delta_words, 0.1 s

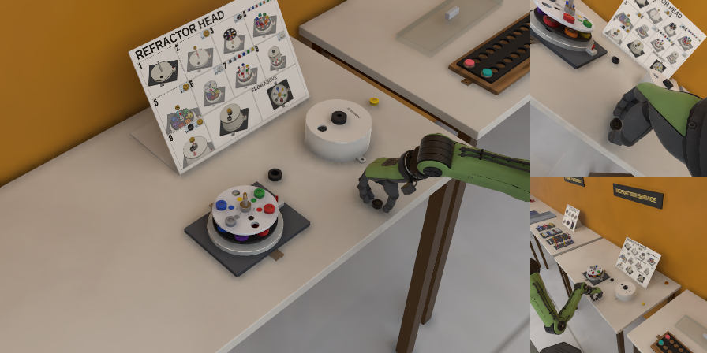R 259 1269 1216, 0 100 0, -74 0 67, 32, tips 15 23 125, 23 70 125, 6 70 125, -10 40 66. Base. Camera 1286, 1 70 71, 100 -1 0

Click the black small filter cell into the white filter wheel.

R right 0 close 7t500507499i500496500m500495500r500500500 B500500500
